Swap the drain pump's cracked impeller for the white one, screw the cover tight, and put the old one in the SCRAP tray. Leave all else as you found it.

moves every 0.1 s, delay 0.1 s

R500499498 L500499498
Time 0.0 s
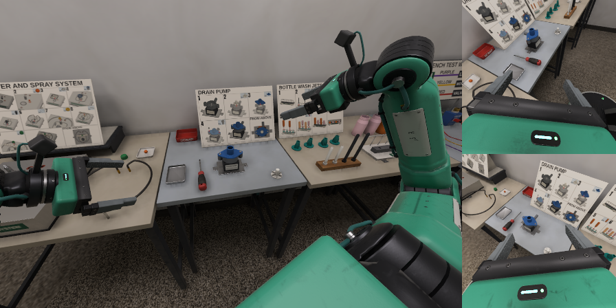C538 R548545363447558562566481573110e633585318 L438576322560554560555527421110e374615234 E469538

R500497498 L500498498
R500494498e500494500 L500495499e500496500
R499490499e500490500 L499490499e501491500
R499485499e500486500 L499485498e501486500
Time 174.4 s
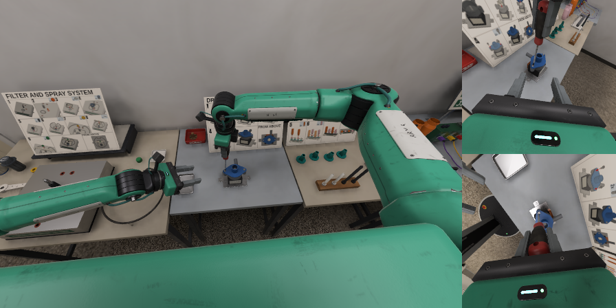C553 R499632350500600500511500599032e591565336 L471636331574550546553500415055e352584261 E495553

R500498501500446499500e495492502
R500498501500446499500
R499499501500446500500
R500499500501445500500
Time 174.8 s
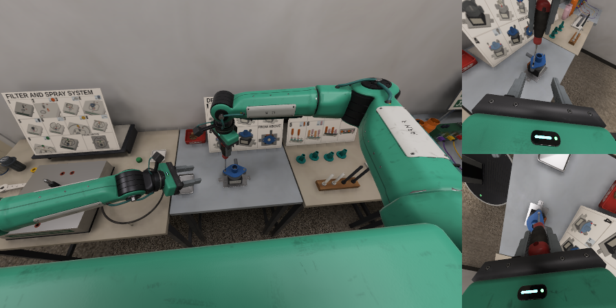C553 R498631351500600500434500576032e590562336 L471636331574550546553500415055e352584261 E495553

R500499500501445500500
R499499499500446500500
R499499499500446499500
R499499499501449500500
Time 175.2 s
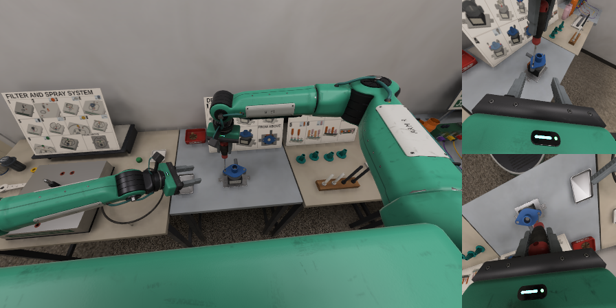C553 R498632351500600500400500502032e589561337 L471636331574550546553500415055e352584261 E495553

R500499498500468500500e497494501
hold
R501498499
hold
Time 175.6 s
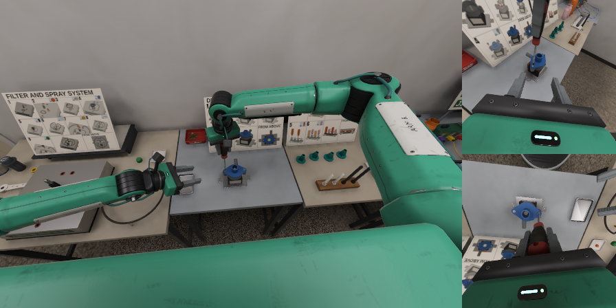C553 R497632351500600500407500464032e588559337 L471636331574550546553500415055e352584261 E495553

R501499499
R501502499
R501505499
R502503499501507500500
R502501498500516500500
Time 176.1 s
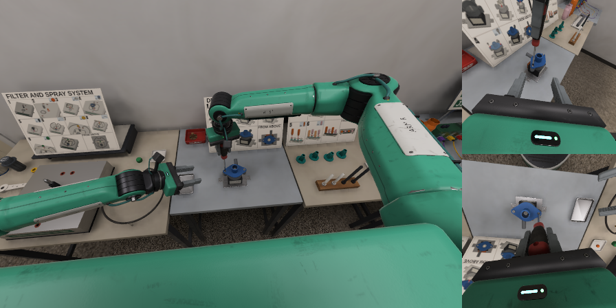C553 R497633351500600500406500466032e588559337 L471636331574550546553500415055e352585262 E495553

R503501499500531501500
R503501499500545501500
R504501499499551501500
R504501498499552500500
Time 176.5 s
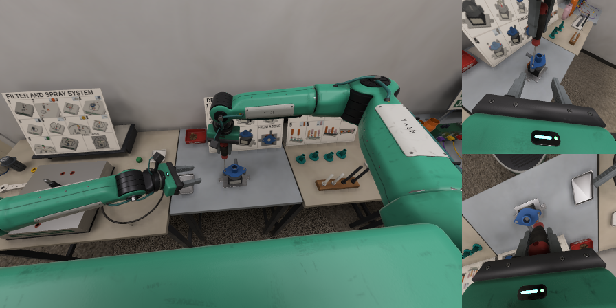C553 R498633351500600500402500518032e588560337 L471636331574550546553500415055e352585262 E495553

R503501498500552500500
R503501497500552500500
R503501497499552500500
R503501497499552500500
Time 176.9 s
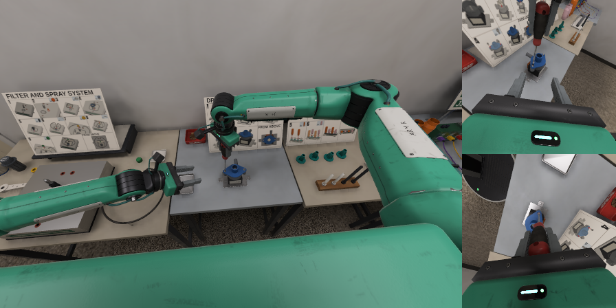C553 R498633351500600500443499582032e590563336 L471636331574550546553500415055e353585262 E495553

R503501497499552500500
R502501496499552500500
R502501496499552500500
R501501496499552500500e498504500
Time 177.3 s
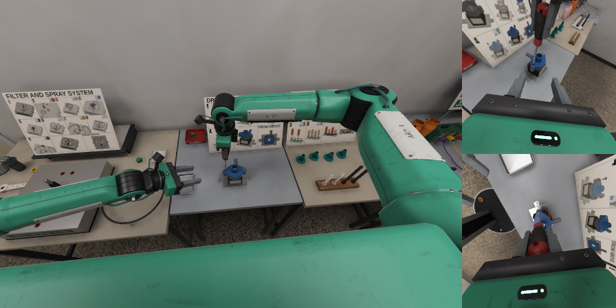C553 R499633350500600500518500598032e590565336 L471636331574550546553500415055e352585262 E495553

R501501496499552500500
R501501497499552500500
R500501497499551500500
R500501497499552500500
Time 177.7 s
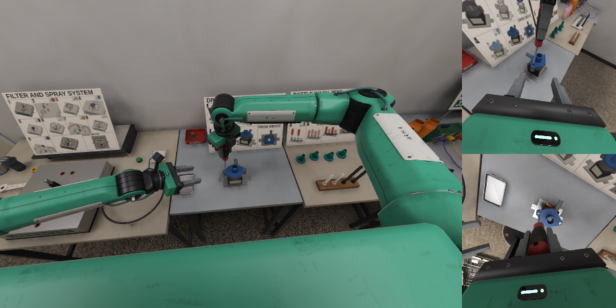C553 R498633349500600501582500557032e590567336 L471636331574550546553500415055e352584262 E495553

R500501497499552500500
R500501498499552501500
R500501498499552501500
R499501498499552500500
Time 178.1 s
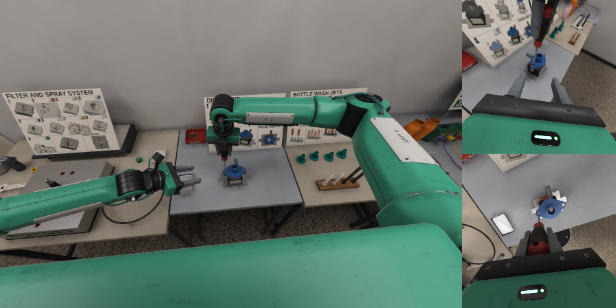C553 R498633349500600501598501482032e590571335 L471636331574550546553500415055e352584262 E495553

R499501499499552500500
R500501500499552501500e498507499
R500501500499552501500
R500501500499548501500
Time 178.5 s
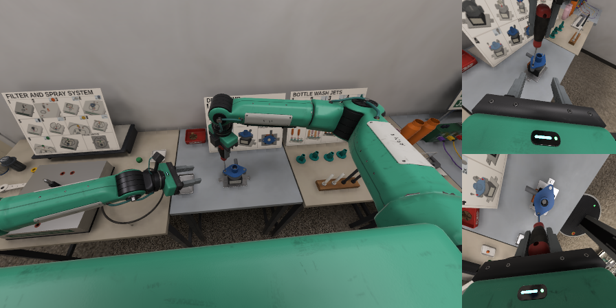C553 R497633350500600501556501417032e589574335 L471636331574550546553500415055e352584262 E495553

R501498499499530500500
R501496499499509500500
R501495498500488500500
R502497497500472500500
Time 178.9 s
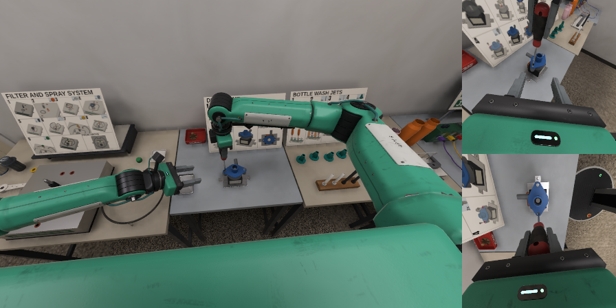C553 R497632350500600500527500404032e589576334 L471636331574550546553500415055e352584261 E495553

R503498497500459500500
R502499498501450500500
R502499498501446500500
R503499498500446500500
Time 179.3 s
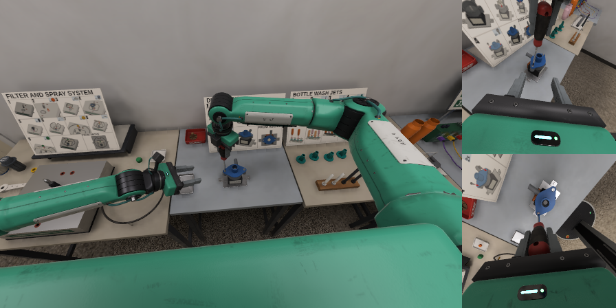C553 R497632349500600500581500441032e589573335 L470636331574550546553500415055e352584261 E495553

R503499498500446500500
R503498499501445500500e500488502
R504498499501445500500
R503499500500446500500
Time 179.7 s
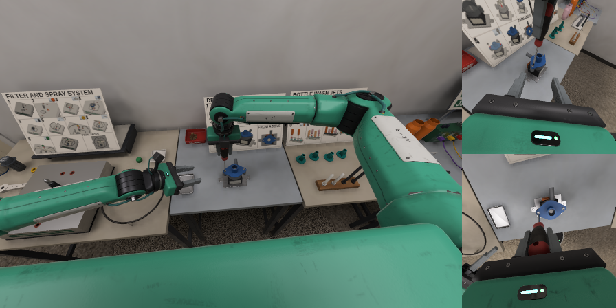C553 R498632349500600500598500520032e590569335 L471636331574550546553500415055e352584261 E495553

R503499500500446500500
R503499501501446500500
R502499501501446500500
R502499501500446499500
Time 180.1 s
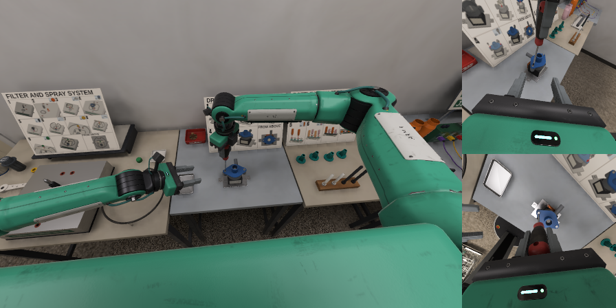C553 R499632350500600500551500586032e591567335 L471636331574550546553500415055e352584261 E495553

R501499501500445499500
R501499501501445500500
R500498501501446500500
R500498501500446500500
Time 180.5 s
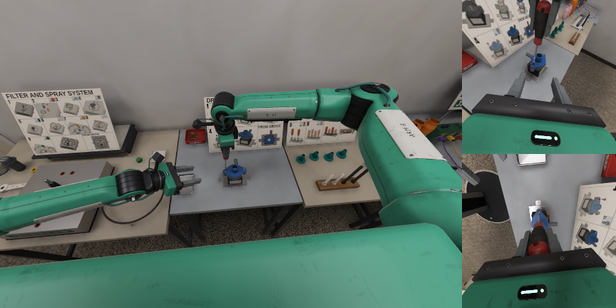C553 R499632350500600500471500596032e590564336 L471636331574550546553500415055e352584261 E495553

R500499500500446500500e498494501
R500499500500446500500
R499499500500445500500
R499499499501445499500
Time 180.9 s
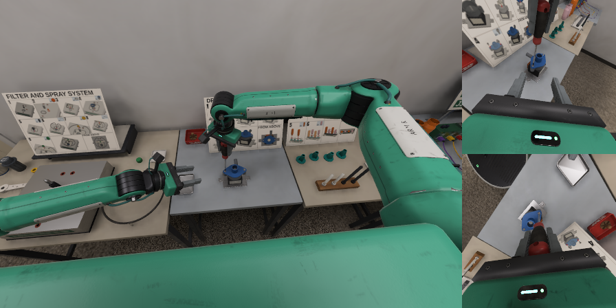C553 R498632351500600500410500543032e589562336 L470637331574550546553500415055e352585261 E495553

R499499499501446499500
R499499498500450500500
R500498499500469500500
R501498499500489500500
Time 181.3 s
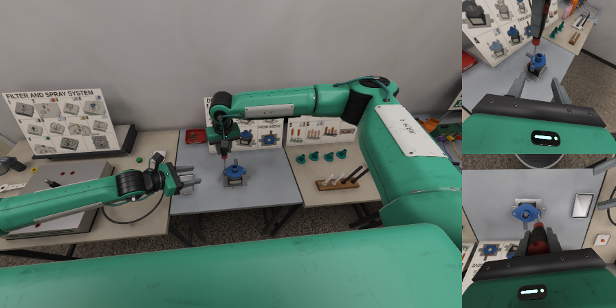C553 R497632351500600500405500468032e588561337 L471637331574550546553500415055e353585261 E495553

hold
hold
R501502499
R501505499501501500500
R501503499501507500500
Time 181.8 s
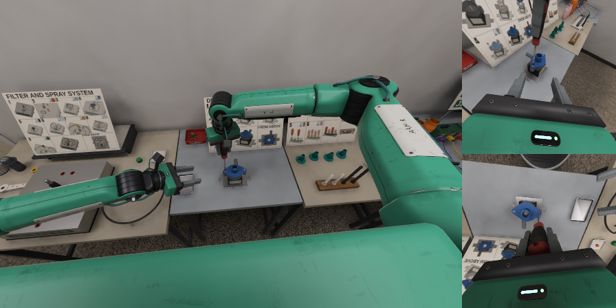C553 R497632351500600500406500465032e588561337 L471637331574550546553500415055e352585261 E495553

R502501499500516500500
R503501500500531501500
R504501500500545501500e503503499
R504501499500551501500e500501500
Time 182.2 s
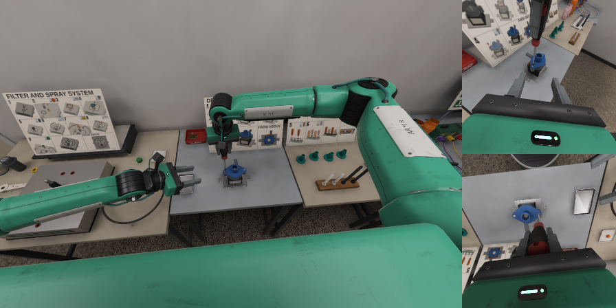C553 R497633351500600500401500490032e588562337 L471637331574550546553500415055e353585262 E495553

R503501499500552500500e500503500
R503501498500551500500
R503501498500551500500
R503501498500552500500
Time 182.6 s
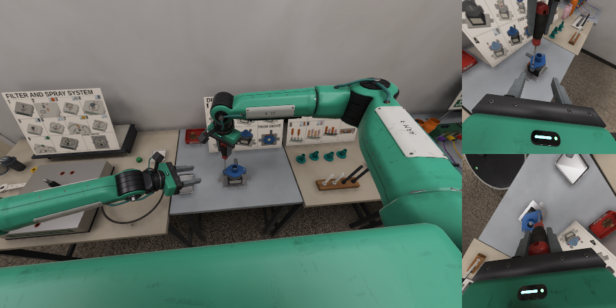C553 R498633351500600500422500563032e589562336 L471636331574550546553500415055e352584262 E495553

R503501497500552500500
R503501497500552500500
R502501497499552501500
R502501497499552500500
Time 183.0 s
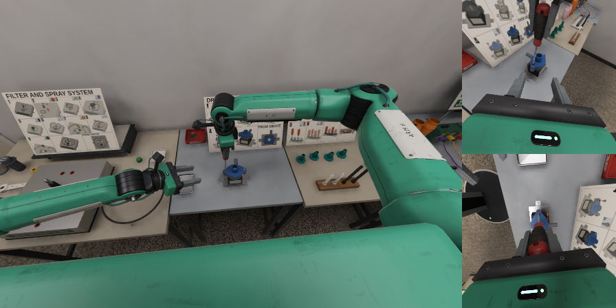C553 R499633350500600501489499599032e590565336 L471636331574550546553500415055e352584262 E495553

R501501497499552500500
R501501497499552500500
R501501496500551500500
R500501497500551500500
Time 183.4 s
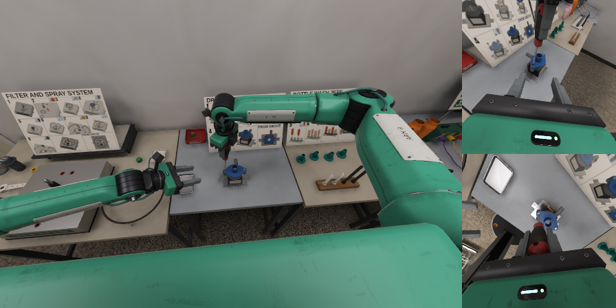C553 R498633350500600500563500578032e590568335 L471636331574550546553500415055e352584262 E495553

R500501497499552500500e499507499
R500501498499552501500
R500501498499552501500
R499501499499552500500
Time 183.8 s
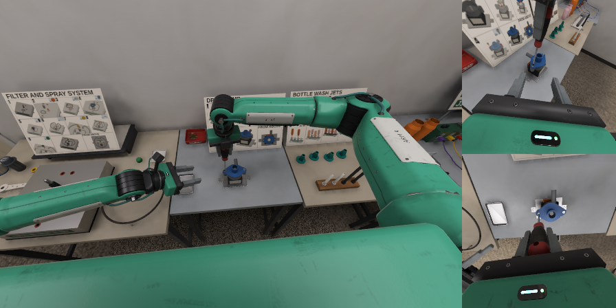C553 R498633349500600501599500511032e590571335 L471636331574550546553500415055e352584262 E495553

R499501499499552500500
R500501499499552501500e497507499
R500501499499552501500
R500501500499551501500
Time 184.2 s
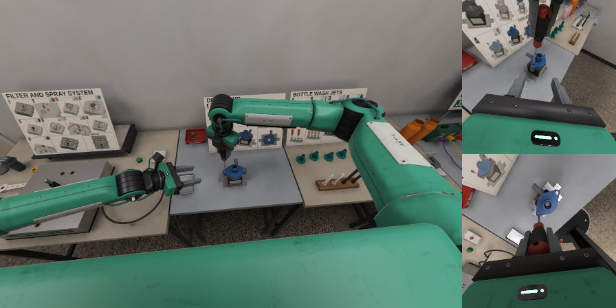C553 R497633349500600501577500437032e589575334 L471636331574550546553500415055e353584262 E495553

R500501500499548500500
R500498500499530500500
R501495499500508500500
R501495498500488500500
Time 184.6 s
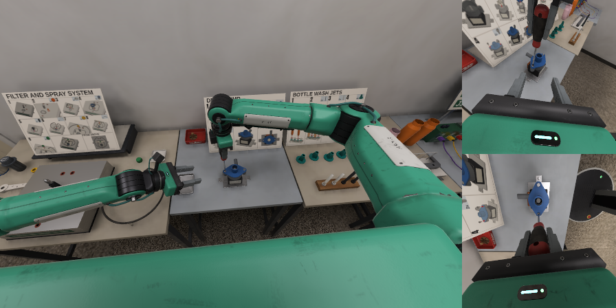C553 R497633350500600500524500403032e588578334 L471637331574550546553500415055e352585261 E495553

R502497497500472500500
R502499497500459500500
R503499498500450500500
R503499498501447500500
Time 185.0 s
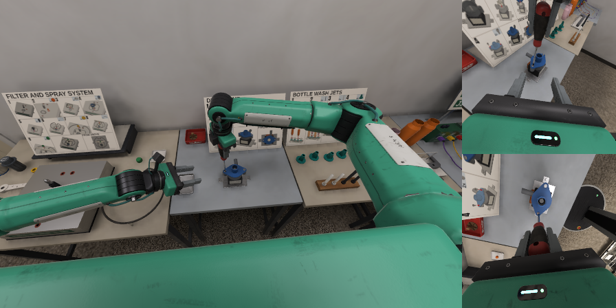C553 R497632349500600500559500419032e589576334 L471636331574550546553500415055e352585262 E495553

R503499498501446500500
R503498498500446500500
R503499499500446500500
R503499500501445500500e500489502
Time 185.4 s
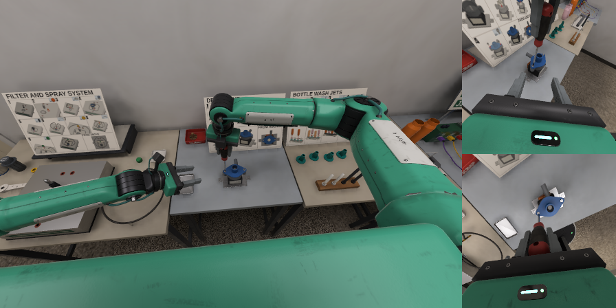C553 R498632349500600500599500488032e590572335 L471637331574550546553500415055e352585261 E495553

R503499500501445500500
R503498500500446500500
R503498500500446500500
R502499501501446500500
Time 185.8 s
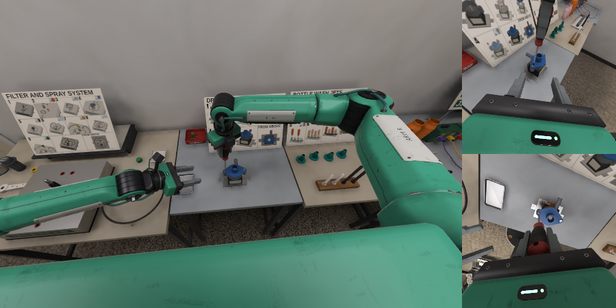C553 R498632349500600500575500566032e590568335 L471636331574550546553500415055e352585261 E495553

R502499501501446500500
R501499501500446499500
R501499501500445499500
R500499501501445500500
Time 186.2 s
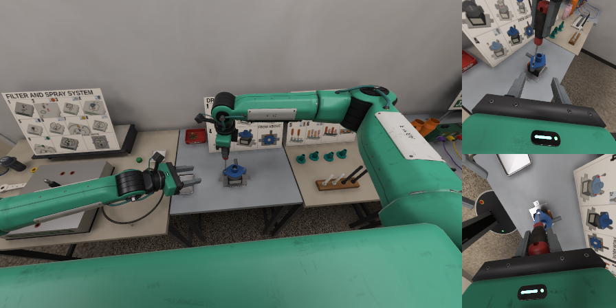C553 R499632350500600500502500600032e590566336 L471636331574550546553500415055e352584261 E495553

R500499501501446500500
R500499500500446500500
R500498500500446500500e495491502
R499498500500445499500
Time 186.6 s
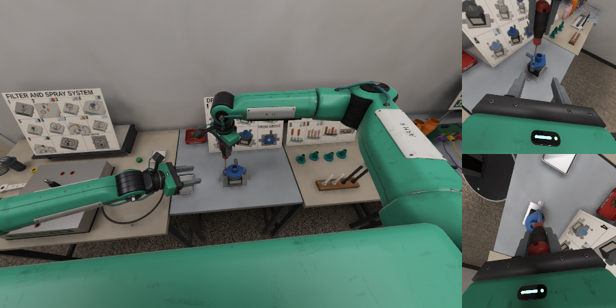C553 R498632351500600500427500569032e590564336 L471636331574550546553500415055e352584261 E495553

R498499499501445500500
R499499499501446500500
R500499499501450499500
R500499499500469499500
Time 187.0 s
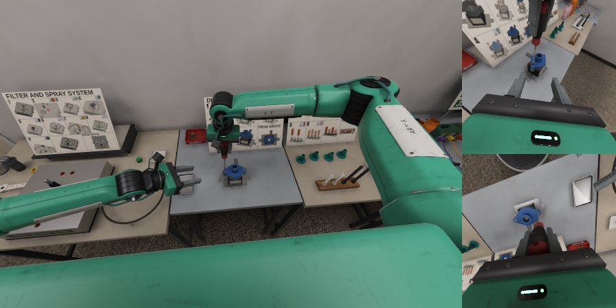C553 R497632351500600500400500492032e589561337 L471636331574550546553500415055e353584261 E495553

R501499498500489500500
hold
hold
R501502499
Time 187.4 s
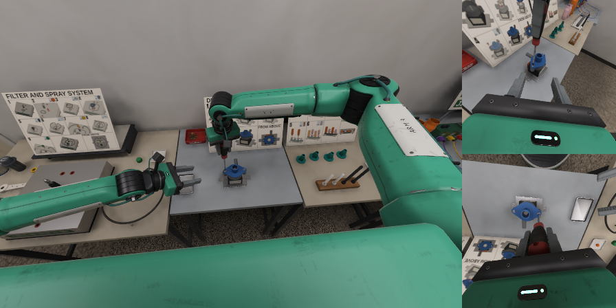C553 R497632351500600500406500465032e588560337 L471636331574550546553500415055e352584261 E495553

R501505499500502500500
R502503499500514500500
R502501500500528501500
R503501500500541501500
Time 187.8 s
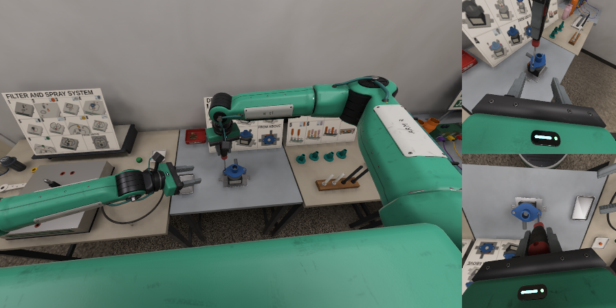C553 R497633351500600500404500473032e588561337 L471636331574550546553500415055e352584262 E495553

R503501499500550501500
R503501499500554501500
R503501498500555500500
R503501498500555500500
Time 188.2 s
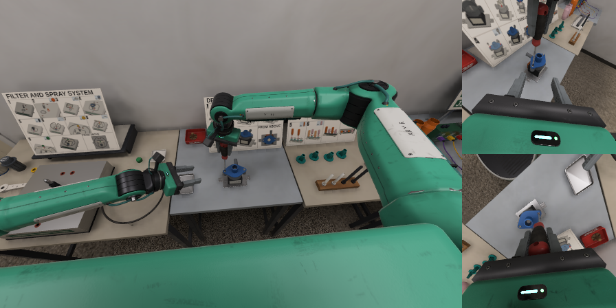C553 R498633351500600500409500542032e589563336 L471636331574550546553500415055e352584262 E495553

R503501497500555501500e502504499
R503501497500555501500
R503501497499555501500
R502501497499555500500
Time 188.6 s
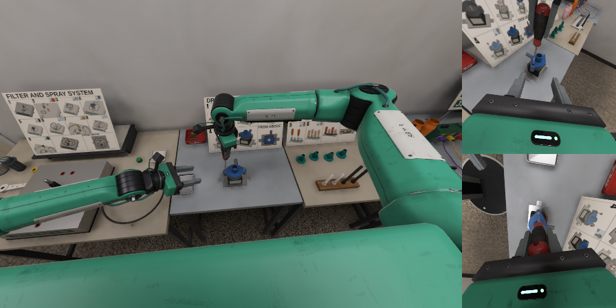C553 R498633351500600501470499596032e590565336 L471637331574550546553500415055e352585262 E495553

R501501496499555500500
R501501496499555500500
R501501497499555500500
R500501497499556500500
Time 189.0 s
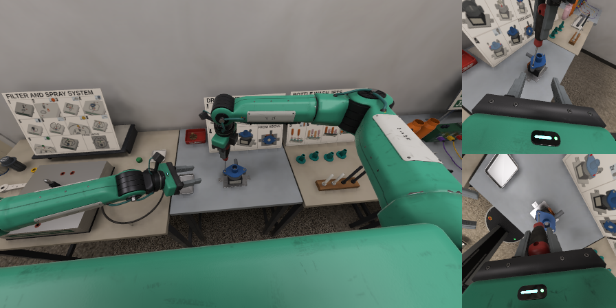C553 R498633350500600500551500586032e590569335 L471637331574550546553500415055e353585262 E495553

R500501497499555500500
R500501497499555501500e498507499
R500501497499555501500
R499501498499555500500
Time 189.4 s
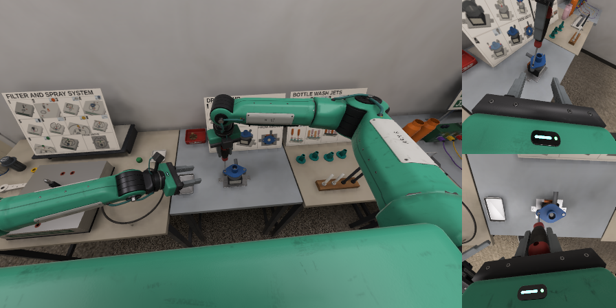C553 R498633349500600500598500520032e590572335 L471637331574550546553500415055e352585261 E495553

R499501499499555500500
R499501499499555500500
R500501499499555501500
R500501500499555501500
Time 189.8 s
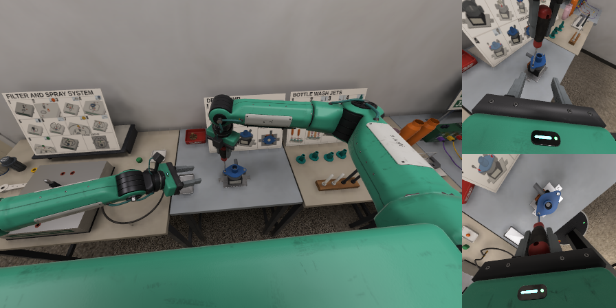C553 R497633349500600500581500441032e589576334 L471637331574550546553500415055e353585262 E495553

R500501500499551501500
R500498500499532500500
R501496499
R501495498500495500500
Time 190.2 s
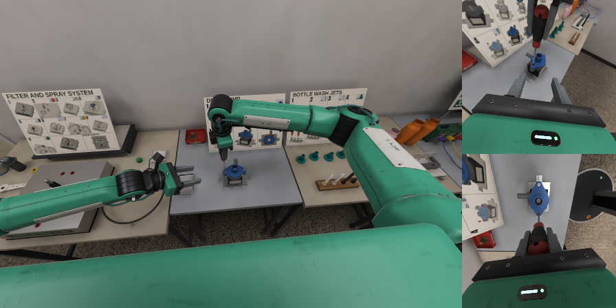C553 R496633350500600500525500403032e588580333 L471637331574550546553500415055e352585261 E495553

R502497498500484500500
R502498498500469500500
R502499498500456500500e501488503
R503499497501450500500
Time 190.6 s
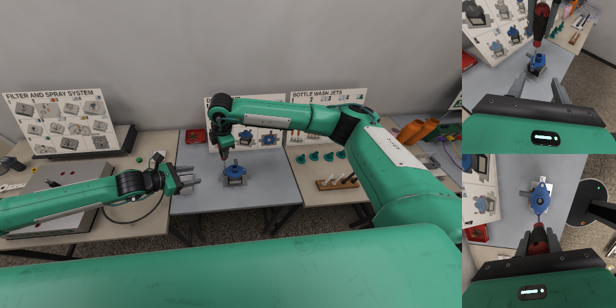C553 R497632350500600500548500412032e588578334 L471637331574550546553500415055e352585261 E495553

R503498498501449500500
R503499498500449500500
R503499498500449500500
R503499499500449500500
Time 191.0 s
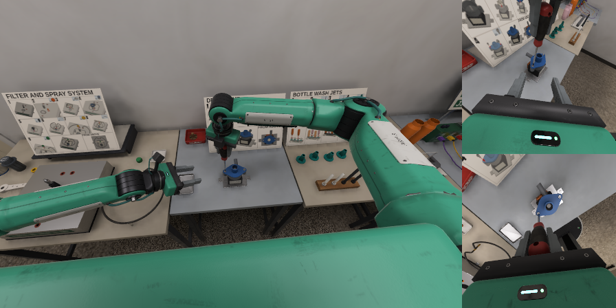C553 R497632349500600500596500471032e589573335 L471636331574550546553500415055e352584261 E495553

R503498500501449500500
R503498500501449500500
R502499499500449500500
R502499500500449500500
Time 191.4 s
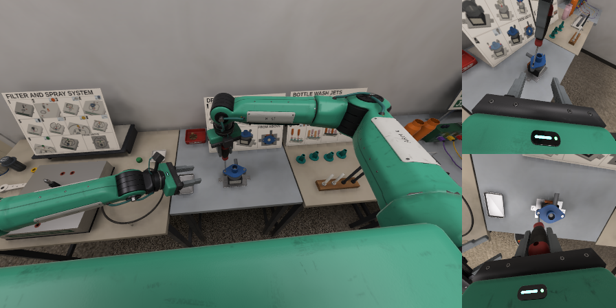C553 R498632349500600500588500547032e590570335 L471636331574550546553500415055e352584261 E495553

R502499501501449500500
R502499501501449500500
R502499501500449500500
R501499501500448500500
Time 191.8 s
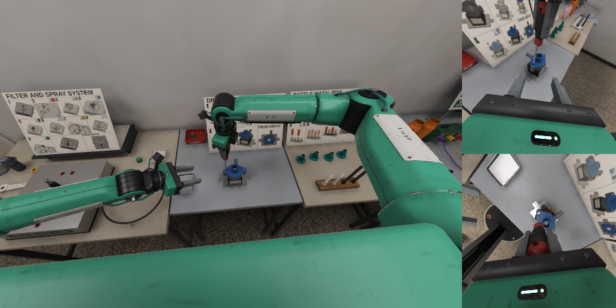C553 R499632350500600500529500596032e591568335 L471636331574550546553500415055e352585261 E495553

R501499501500452500500e496492502
R501499500501471500500
R501498499501490500500
hold
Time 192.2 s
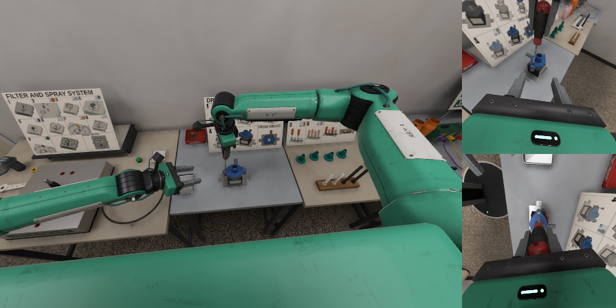C553 R499632351499600500466500594032e590565336 L471636331574550546553500415055e352584261 E495553

hold
R500499500
hold
R500502500
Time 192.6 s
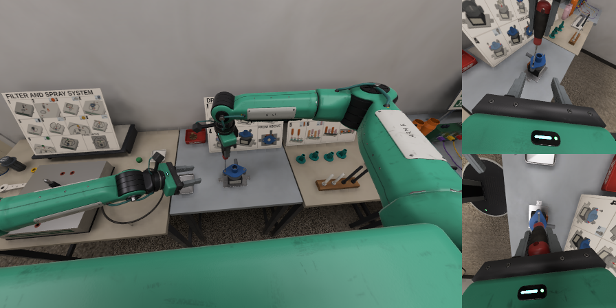C553 R498632351500600500464500593032e590565336 L471636331574550546553500415055e352584261 E495553

R501504499500501500500
R502503498500507500500
R502501499500516500500
R501500498500532500500
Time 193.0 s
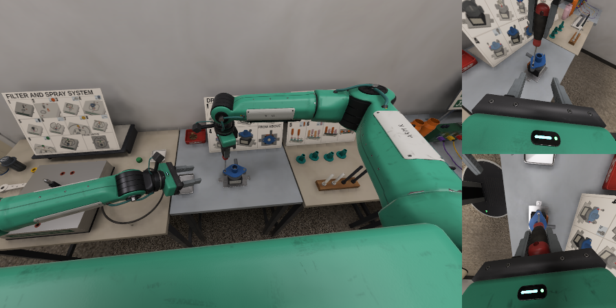C553 R498633351500600500469500595032e590565336 L471636331574550546553500415055e352584262 E495553

R501500497500546500500
R501500497500551500500
R501500497500552501500
R501500497500552501500
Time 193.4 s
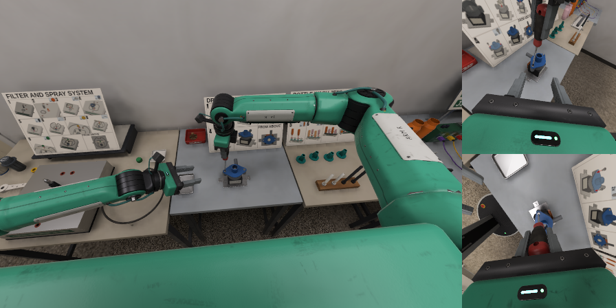C553 R498633350500600500529500596032e590568336 L471636331574550546553500415055e352584262 E495553

R500500497500552501500
R499500497499552501500
R499500498499552501500
R499500498499552501500e498507499
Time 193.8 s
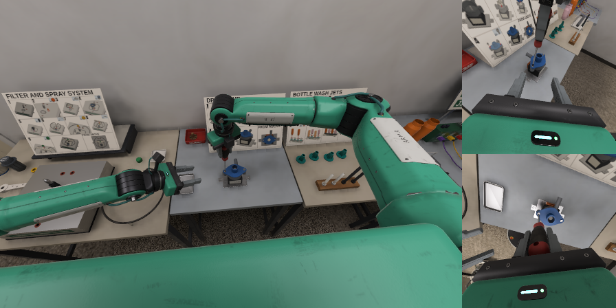C553 R498633350500600500589500546032e590571335 L471636331574550546553500415055e352584262 E495553

R499500498500553501500
R498500498500553501500
R498501499499549501500
R499501500499531501500
